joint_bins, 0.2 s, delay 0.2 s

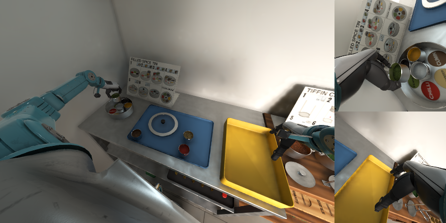R joints 46 29 -34 119 28 -104 43, 488 -179 224, 0 0 -100, 100 0 0, 96, tips 15 -12 123, 21 106 124, 4 106 125. L joints 7 69 3 64 84 -47 -54, 432 685 121, 10 32 -94, -96 28 -1, 33, tips 16 -13 125, 15 -77 125, 6 -45 63. Torso joints 393. Base. Head 33 46. Camera 109 44 600, 58 38 -72, 54 -84 0

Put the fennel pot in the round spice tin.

128 128 128 128 128 128 128 255 128 128 128 128 128 128 128 128 128 136 124 126 119 127 127 120 47 128 128 128 128 128 128 128 128 128 128 128 128 128 128 128
